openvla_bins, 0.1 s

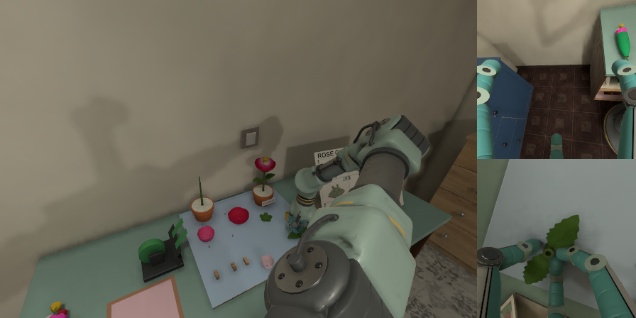R 227 272 802, 0 86 51, -46 -46 76, 17, tips 0 -32 147, 7 4 147, -8 4 147. L -486 389 -135, -52 26 81, 60 -56 57, 142, tips 0 82 147, 71 -41 147, -71 -41 147. Base. Head -61 31. Camera 668, 0 -86 -51

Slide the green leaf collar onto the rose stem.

128 128 128 128 128 128 24 128 130 129 127 127 127 130 127 127 128 128 128 128 128 128 255 128 128 128 128 128 128 128 128 128 128 128 128 128 128
